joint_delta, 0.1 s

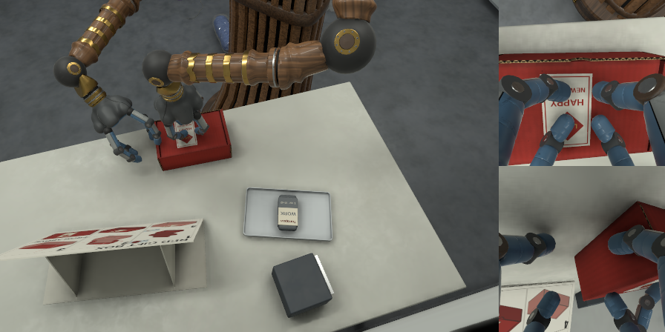R joints 26 15 -37 73 52 -79 -113, 626 -25 56, 0 69 -73, -44 65 61, 87, tips 0 -53 179, 52 0 179, 0 54 179, -52 0 179. L joints 38 52 -109 95 59 -82 67, 508 63 95, -17 -1 -99, -99 -2 17, 37, tips 0 30 179, 30 0 179, 0 -27 178, -30 0 179. Torso joints 591. Base. Camera 956 562 992, -41 -26 -87, -54 84 0

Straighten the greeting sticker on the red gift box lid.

R498497495502480509503485t500500500i501500500m507474493r501500500 L505506506485508501479508t500500500i500500500m499492503r500500500 T499 B500500500
